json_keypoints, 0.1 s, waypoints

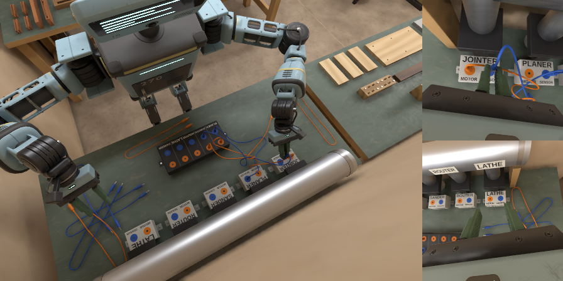R 528 -355 290, 61 10 -78, 16 -99 0, 46. L 618 317 117, 61 -7 -79, -14 -99 -2, 11. Base. Camera 725 -95 935, -34 19 -92, 45 89 2
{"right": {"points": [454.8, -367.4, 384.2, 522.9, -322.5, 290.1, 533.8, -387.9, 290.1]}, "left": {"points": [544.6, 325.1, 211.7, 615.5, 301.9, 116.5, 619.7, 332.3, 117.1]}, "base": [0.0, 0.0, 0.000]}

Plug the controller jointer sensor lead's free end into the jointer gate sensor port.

{"right": {"points": [454.2, -367.9, 384.4, 522.3, -323.2, 290.3, 533.0, -388.6, 290.3]}, "left": {"points": [543.6, 324.8, 197.5, 615.1, 306.6, 102.3, 617.8, 326.8, 102.7]}, "base": [0.2, -0.2, 0.000]}
